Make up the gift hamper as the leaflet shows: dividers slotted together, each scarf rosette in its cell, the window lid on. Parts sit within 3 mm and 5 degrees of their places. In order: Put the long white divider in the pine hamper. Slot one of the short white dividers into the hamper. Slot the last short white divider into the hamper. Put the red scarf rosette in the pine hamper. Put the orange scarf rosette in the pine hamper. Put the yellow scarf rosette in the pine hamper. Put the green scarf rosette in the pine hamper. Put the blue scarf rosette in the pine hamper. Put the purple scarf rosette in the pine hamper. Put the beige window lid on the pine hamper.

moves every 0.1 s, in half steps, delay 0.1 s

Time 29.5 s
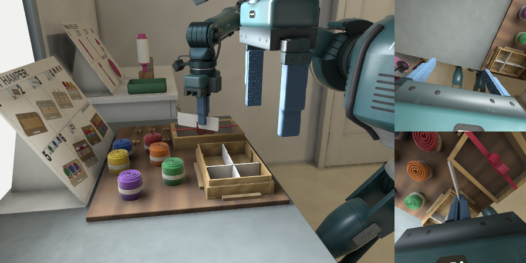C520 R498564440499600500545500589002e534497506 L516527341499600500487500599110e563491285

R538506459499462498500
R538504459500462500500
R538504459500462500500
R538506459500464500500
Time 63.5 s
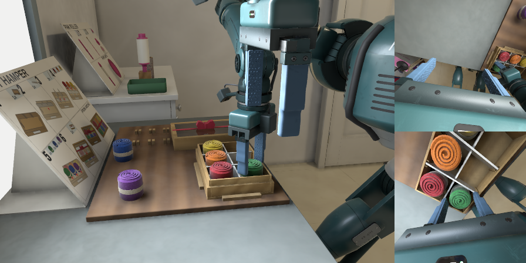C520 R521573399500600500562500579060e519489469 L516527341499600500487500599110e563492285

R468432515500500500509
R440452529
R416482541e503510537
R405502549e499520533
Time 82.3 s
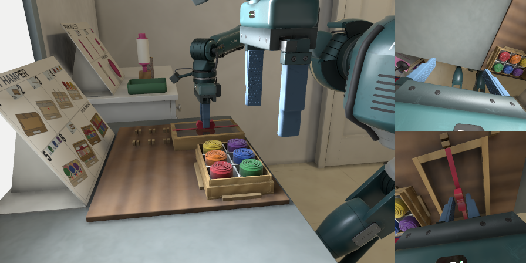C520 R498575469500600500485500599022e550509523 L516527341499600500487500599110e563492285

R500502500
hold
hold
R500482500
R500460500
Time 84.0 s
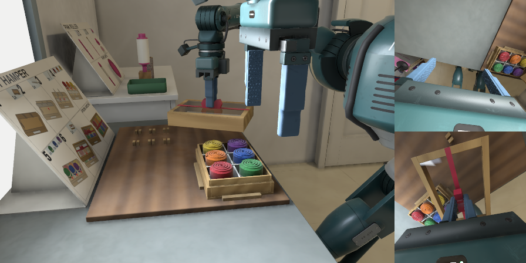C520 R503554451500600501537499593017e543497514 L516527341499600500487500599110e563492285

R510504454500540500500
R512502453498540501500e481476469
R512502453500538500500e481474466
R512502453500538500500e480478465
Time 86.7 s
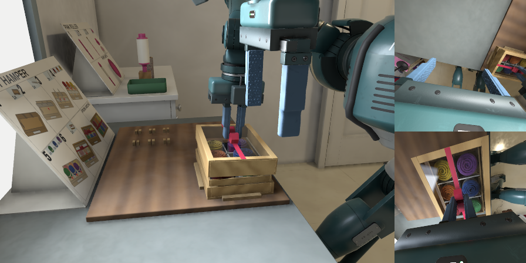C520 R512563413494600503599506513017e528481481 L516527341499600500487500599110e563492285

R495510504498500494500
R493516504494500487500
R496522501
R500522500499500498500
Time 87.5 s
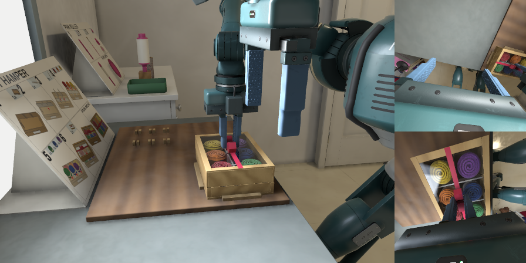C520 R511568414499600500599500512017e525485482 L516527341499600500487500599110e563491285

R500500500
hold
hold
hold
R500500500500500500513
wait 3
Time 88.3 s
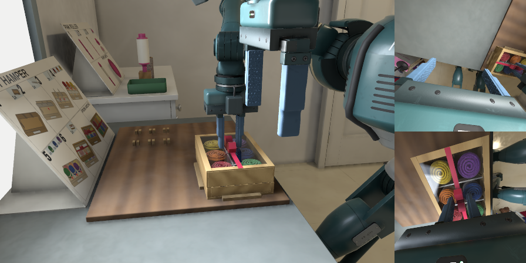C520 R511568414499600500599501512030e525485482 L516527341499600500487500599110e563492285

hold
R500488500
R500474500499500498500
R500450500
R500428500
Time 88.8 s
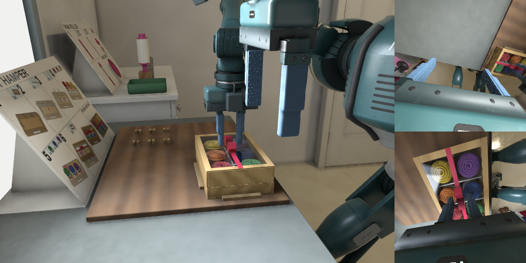C520 R511565414500600500599500512030e526485483 L516527341499600500487500599110e563492285

R501412492
R503408482500500500540e522464489
R505416472502500499540e517462474
R505424466502500499540
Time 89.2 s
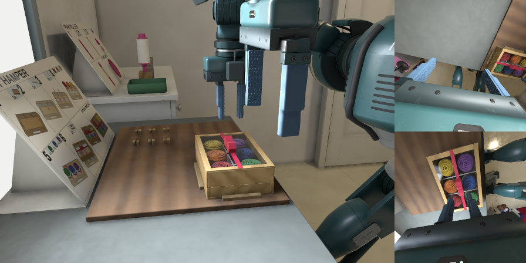C520 R511548412500600499599500512033e530479484 L516527341499600500487500599110e563492285

R503446470500500500540
R502466477500500500540
R502484487500500500540
R502496496500500500540
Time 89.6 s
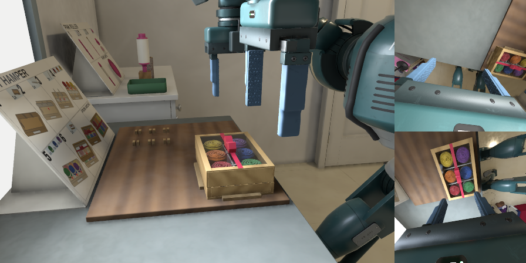C520 R512535405500600500599500512069e532474478 L516527341499600500487500599110e563491285

R500500500500500500532
hold
hold
hold
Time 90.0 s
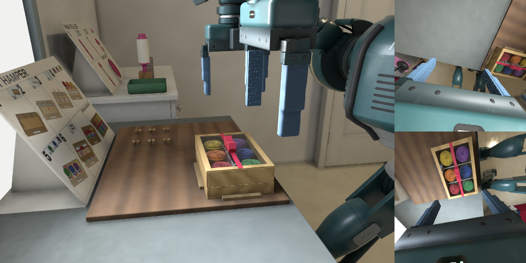C520 R512535405500600500599500512105e532474478 L516527341499600500487500599110e563491285

hold
hold
hold
hold
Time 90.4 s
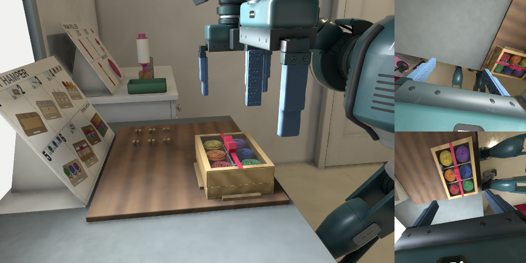C520 R512535405500600500599500512110e532474478 L516527341499600500487500599110e563491285

hold
hold
hold
hold
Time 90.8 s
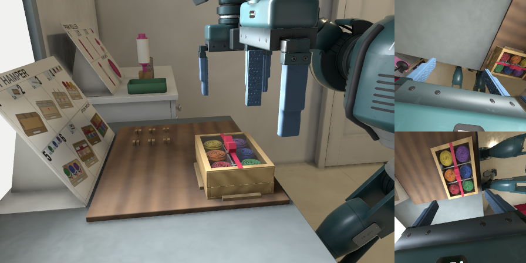C520 R512535405500600500599500512110e532474478 L516527341499600500487500599110e563491285

done
